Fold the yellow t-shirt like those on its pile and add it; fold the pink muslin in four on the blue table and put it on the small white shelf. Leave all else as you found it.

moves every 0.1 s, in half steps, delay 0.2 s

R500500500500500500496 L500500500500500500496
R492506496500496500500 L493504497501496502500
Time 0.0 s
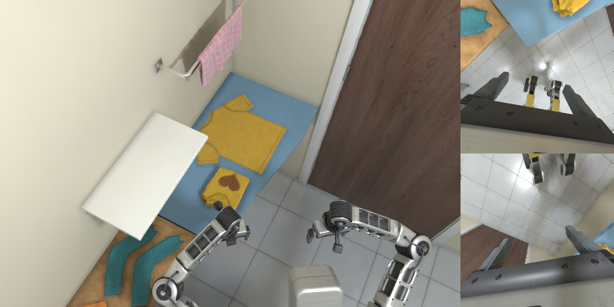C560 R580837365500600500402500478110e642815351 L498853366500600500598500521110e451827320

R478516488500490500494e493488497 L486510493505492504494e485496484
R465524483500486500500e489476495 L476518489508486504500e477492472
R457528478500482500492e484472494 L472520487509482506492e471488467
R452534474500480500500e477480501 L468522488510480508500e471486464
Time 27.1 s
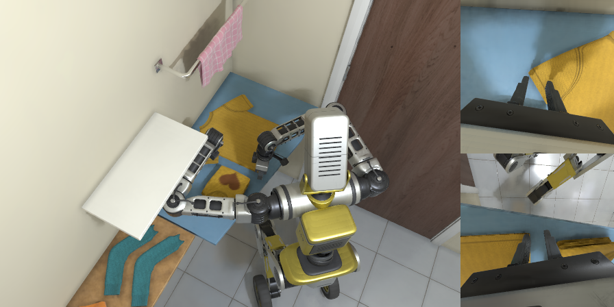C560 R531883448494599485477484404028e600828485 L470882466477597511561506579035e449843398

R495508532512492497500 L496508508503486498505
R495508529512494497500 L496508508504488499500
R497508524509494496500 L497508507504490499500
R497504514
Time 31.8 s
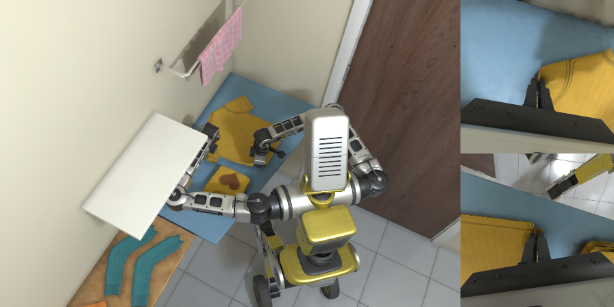C560 R530888462500600500485500401005e599828484 L470888474484598508548500588004e450845405

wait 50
R501502502 L501498502
R501498502 L502492503
L502488503
R500498500e499500498 L503486505e501488504
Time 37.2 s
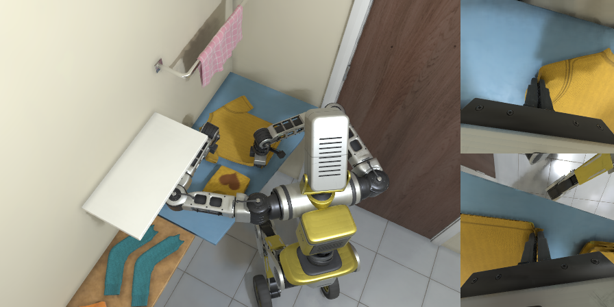C560 R530888462500600500485500401005e599828484 L470887474484598508548500588003e450845405

R500496500e501494497 L503486508501500502500
Re501492497 L503486508502500503500
R499496503498504501500 L504486507502500506500
R499496503494506502500 L505486508502502506500
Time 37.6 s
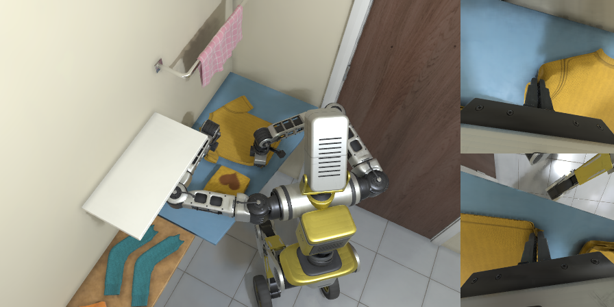C560 R530888462500600500485500401005e599828484 L471885476483598508547500588003e450843406

R501496502491508504500 L506486513502500506500
R501498502492508505500 L506486513502500506500
R501496502490510507500 L507484514503500508500
R501496502489510505500 L508484516503500508500
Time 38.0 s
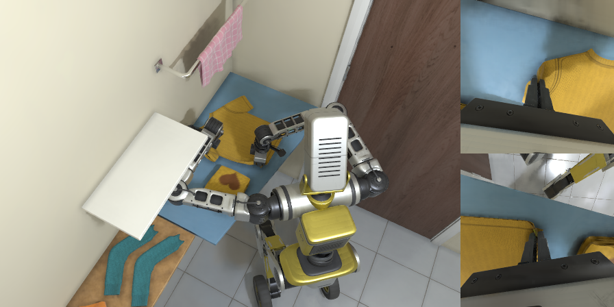C560 R530887463498600495481495402005e600828485 L472882478479597510548501588003e450842409

R502496503489510505500 L511484517502500506500
R502496503490510507500 L510486519502500506500
R502496503490510507500 L510486519503500508500
R502496503489510505500 L511488521503500508500
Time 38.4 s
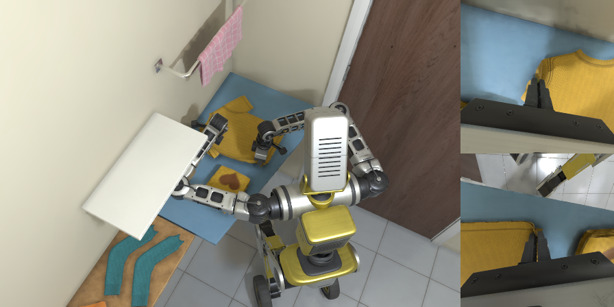C560 R530886463493599488474487404005e604830487 L474878481474596511548502588003e452841414

R502496503489510505500 L513488523503500508500
R502496503488510508500 L514490525501502509500
R502496503488510508500 L515490526501502509500e513486530
R502496503487512506500 L513492527503500508500e514480529
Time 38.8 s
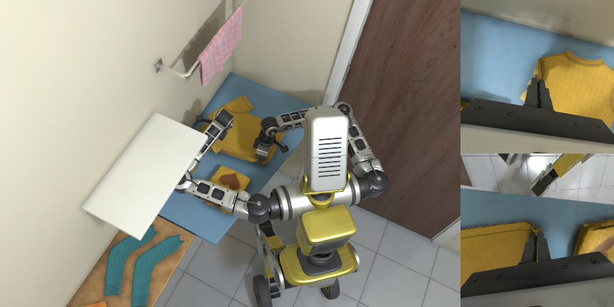C560 R531885464487597481468478408005e608832489 L477875486469594513548503588003e454840420

R502496503487512506500 L515494526503500508500e515478526
R502498503489510505500 L515496526503500508500e514484525
R501498502493506504500 L509496518e510486515
L503498505e503494505
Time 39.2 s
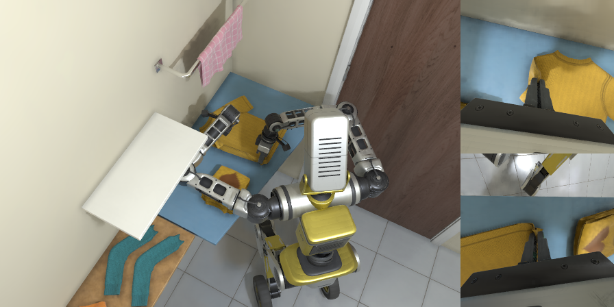C560 R531884465481594474462468413005e613835491 L480874491463592514548505588003e457836426

hold
hold
hold
hold
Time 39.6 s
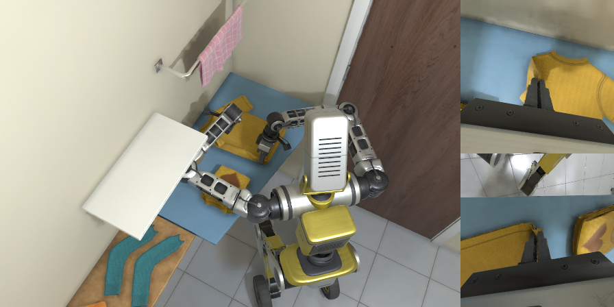C560 R531884465479594472461466415005e614836491 L480873493462591515547505588003e458835428

R501500502497504502500 L505500511497500502500e510488515
R502498503491510504500 L513500523491500504500e521478532
R503498505487512506500 L517500530489500505500e528472539
R503498505487512506500 L515502526489500505500e530470535
R502498503488510508500 L514504525491500504500e531470532
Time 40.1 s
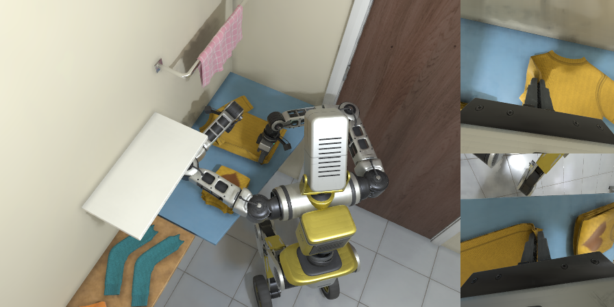C560 R532884465477593471459464416005e616837491 L481873494461591513547507588003e460833431

R501498504488510508500 L514504525491500504500e531476532
R502500503487512506500 L514506525492500505500e531484532
R502500503489512505500 L513510523491500504500
R502500503490510507500 L511510521491500504500
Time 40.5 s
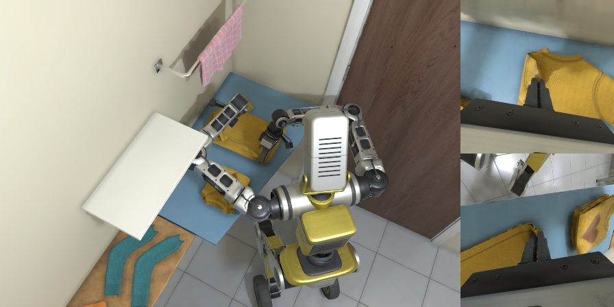C560 R532883466469588464454453424005e621840493 L485874501458591505547517587003e467827439

R499500503490510507500 L510510519491500504500e529492526
R501502502489510505500 L509512518492502505500e528492525
R501502502489508505500 L508512516493500504500e527494523
R501502502490508507500 L507514514492500503500
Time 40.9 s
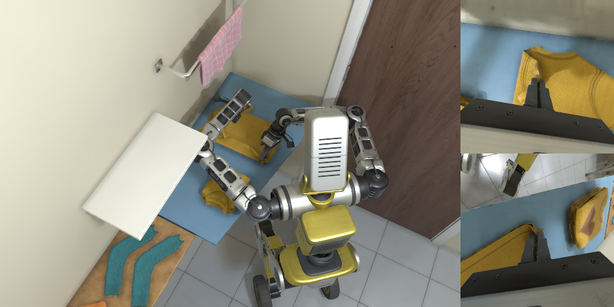C560 R532883467463584460451446432005e625843493 L487876505456590499546524586003e473826445

R502502503492508505500 L509512513492500503500
R501500502492508505500 L507512510491500504500
R501502502491508504500 L504514509492500503500
R501502502491508504500 L504514509493500504500
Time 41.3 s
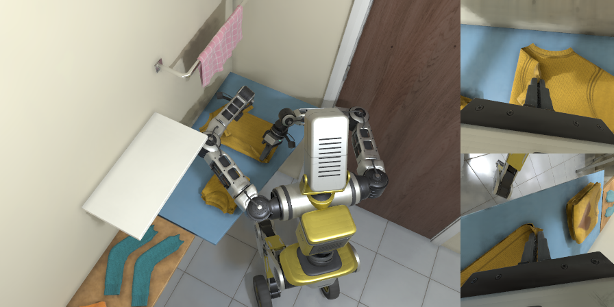C560 R533884467456579457449439440005e629847493 L489879509453588493545531584003e479825450

R500502500493508504500 L505512508493500504500
R500502500493508504500 L504510507494500502500
R501502502493506504500 L503512505494500502500e518496510
R500502500493506504500 L502512503495500503500e518492510
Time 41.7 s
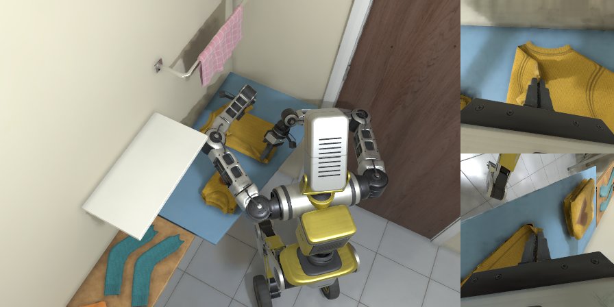C560 R533884467451575455447433447005e632849493 L490882511450586488544537582003e483827454

R500500500495506503500 L502508503495500503500e516492506
Le507500503
hold
hold
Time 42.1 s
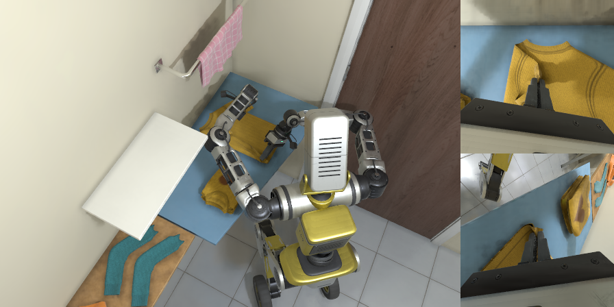C560 R533884468447571454447430453005e634851493 L491884511449585485543541580003e487826456

hold
hold
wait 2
R499500498498500501508 L500500500500500500514
R495496496 L497498495500500500509
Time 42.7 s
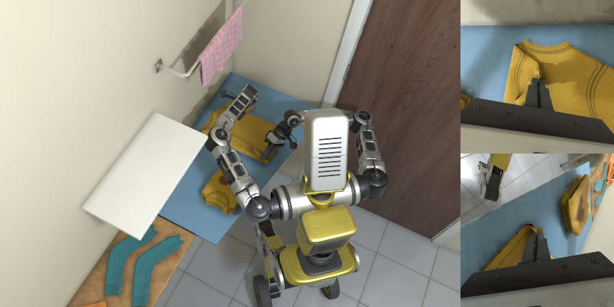C560 R533884468447571454447430453005e634852493 L491884511449585485543541580003e487827456

R493490493500500500508 L492494488500500500503
R493488493 L492492488
R494492494500500500508 L495494489500500500511
R495494496 L497496492
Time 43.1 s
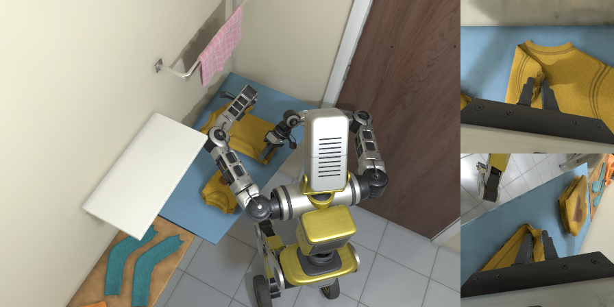C560 R532883467447571453447429453021e633851493 L490883510449585485543541580020e486826455

R495492496500500500508 L496496493500500500508
R495492496 L495496492
R495494496500500500509 L496496491500500500508
hold
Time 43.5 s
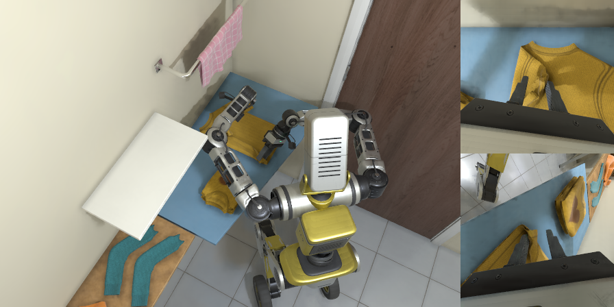C560 R531882466447571453447429453037e632850493 L489882509449585485543541580036e484825454

L500500500
R500500500
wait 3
R502502499510496489500 L503498493507500496500
R503504498518494481500 L505496489513500491500
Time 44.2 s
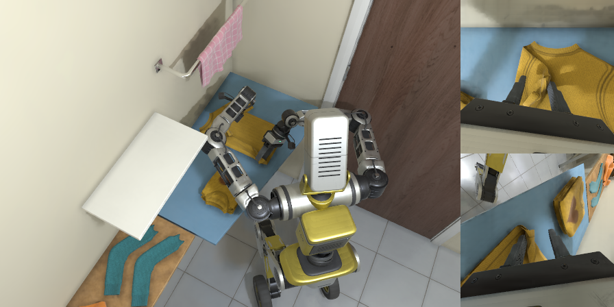C560 R530881465447571453447429453046e631850493 L488882507449585485543541580044e483825453

R501504494523494477500 L504494488517500489500
R503504498522494476500 L507496488517500489500
R503504498522492476500 L507498488517500489500
R504504499522492476500 L505500489515500490500
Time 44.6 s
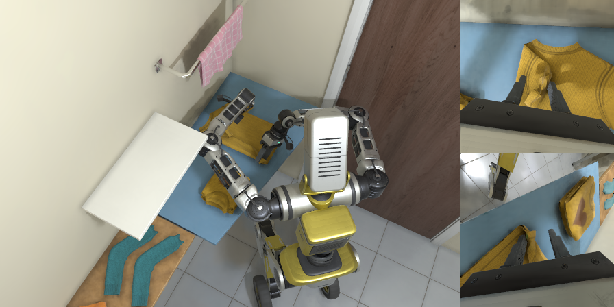C560 R531882465456581460442441444046e626843493 L489881506453588492545532583044e478824449

R504504499522492479500 L503500491515498490500
R503502501521492481500 L503502491515498490500
R500504500521492481500e461462485 L502504489513500491500
R501506502521492481500 L502506489511500491500
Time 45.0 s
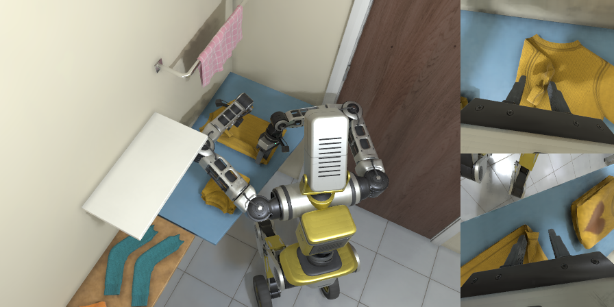C560 R532882465473592472437462433046e617835492 L490881503460592502547518586044e472824443

R501504502520490482500 L501506490511500491500
R501504502519490485500 L501506490510500493500
R502504503519492485500 L501506494510500493500
R503504505516492487500 L502506499508500495500
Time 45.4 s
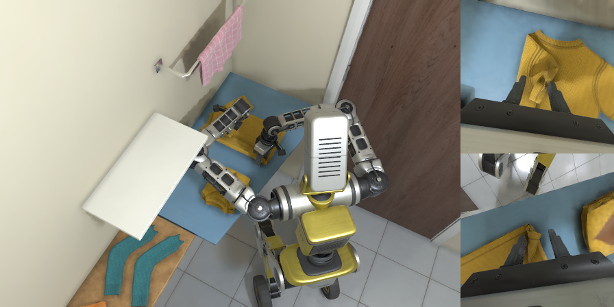C560 R532883465488598485437481424046e609828488 L491882501466594511548507588044e466825437

R504504507511496491500 L502506503
R505502508507498496500 L504506507502500499500
R508502512503500498500 L507506510
R510502515503500498500 L508506512
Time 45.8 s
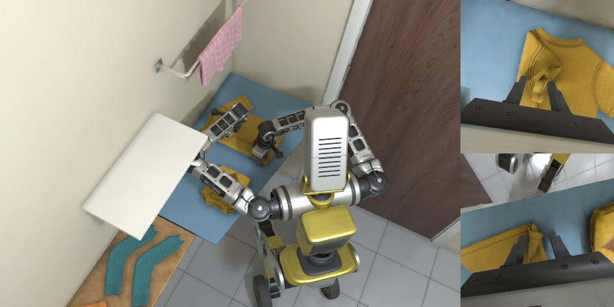C560 R532884466497600496440495420046e604824485 L491883501470594516548500588044e464826435

R509502518503500498500 L507504514
R510502515503500498500 L507504514
R509502513 L507502514
R508502512 L508502516
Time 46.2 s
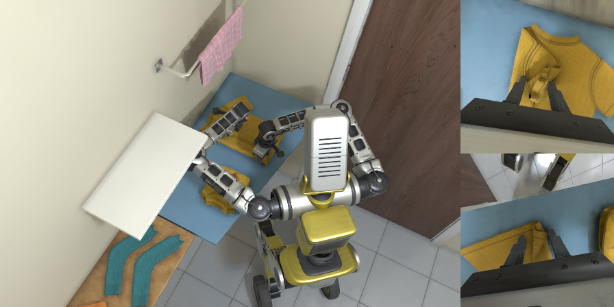C560 R534885468499600499440498420046e605824486 L492884503470594516548500588044e465826437

R508502512 L508500516
R508502512 L509500518
R507502510 L512500518
R507502510 L511500521
